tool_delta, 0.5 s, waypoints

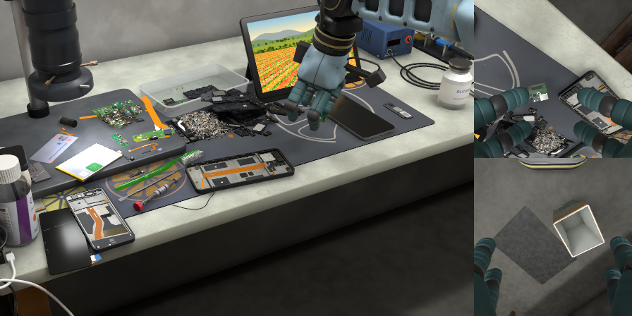R 598 495 573, 0 100 0, -96 0 29, 112, tips 19 -66 131, 19 66 131, -19 66 131, -19 -66 131. L 119 482 865, -17 98 10, -43 1 -90, 40, tips 18 28 112, 19 -28 112, -19 -28 113, -19 28 112. Camera 555, 1 54 84, 100 -1 0

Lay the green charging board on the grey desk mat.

R500500500 L508475565500500500500t500500500i500496500m500500500r500500501
